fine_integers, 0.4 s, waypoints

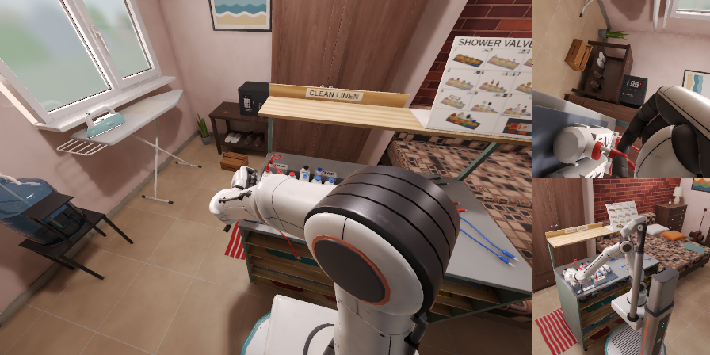R 547 330 967, 65 -54 -54, 64 77 0, 0, tips 25 52 154, 26 78 157, 9 64 89, -14 61 79, -32 60 72. Base. Head 14 43. Camera 21 177 1541, 71 17 -69, 23 -97 0
54663,32968,96709,7373,20361,-4113,0,2476,5150,15417,2602,7792,15692,907,6387,8872,-1435,6091,7945,-3204,5992,7206,0,0,0,2359,7573

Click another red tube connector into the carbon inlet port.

55389,32441,97201,7607,20195,-3634,0,2948,7721,13841,3115,5500,14216,904,6385,8883,-1450,6091,7949,-3150,5994,7210,-2,3,0,2359,7573
